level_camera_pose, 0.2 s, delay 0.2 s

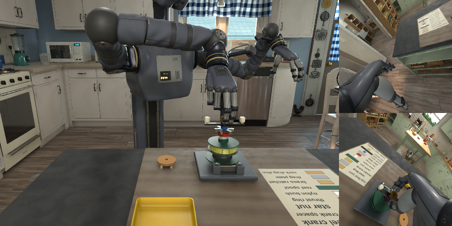R 151 184 597, 1 100 0, 3 0 -100, 32, tips 15 23 125, 24 71 126, 6 70 126, -10 40 66, -21 39 59. L 498 132 1004, 0 100 0, -51 0 86, 96, tips 15 12 123, 21 -106 124, 4 -106 125, -13 -107 122, -28 -104 102. Base. Camera 344, 0 28 96, 100 0 0
R538546399501600500503500400032t500500500i500500500m500500500r500500500l500500500 L625533501500600500449500586096t500500500i500500500m500500500r500500500l500500500 B500500500

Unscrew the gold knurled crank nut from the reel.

R538546399500600500420500440028t500503500i500496500m500497500r500500499
